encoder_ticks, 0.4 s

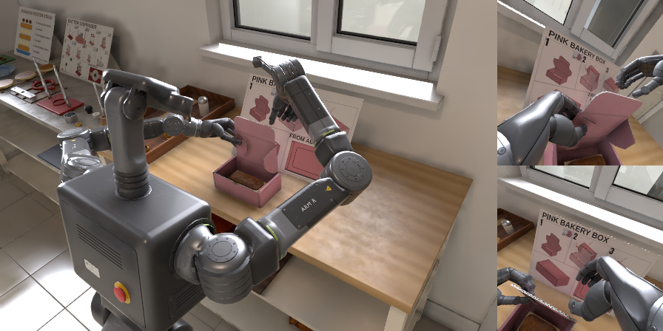R joints 102 16 -63 79 70 -86 65, 598 29 237, -13 36 -92, 99 6 -12, 39, tips 15 20 124, 21 73 126, 4 74 125, -12 74 121, -27 76 110. L joints 70 65 -63 110 95 -22 55, 551 144 140, 4 -91 -41, -100 -2 -3, 1, tips 15 -39 123, 21 -55 125, 4 -56 124, -12 -57 121, -28 -55 109. Torso joints 174. Base. Camera -248 -557 826, 61 52 -60, 61 -79 -6
3213,2226,1332,2950,2841,1075,2785,39,15,20,124,21,73,126,4,74,125,-12,74,121,-27,76,110,2839,2783,1330,3297,3127,1797,2678,1,15,-39,123,21,-55,125,4,-56,124,-12,-57,121,-28,-55,109,174,0,0,2048

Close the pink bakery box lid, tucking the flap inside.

3291,2038,1243,2768,2826,1052,2777,39,15,20,124,21,73,126,4,74,125,-12,74,121,-27,76,109,2841,2783,1328,3298,3122,1796,2683,0,14,-57,115,20,-41,119,5,-49,121,-13,-55,120,-27,-54,109,174,0,0,2048
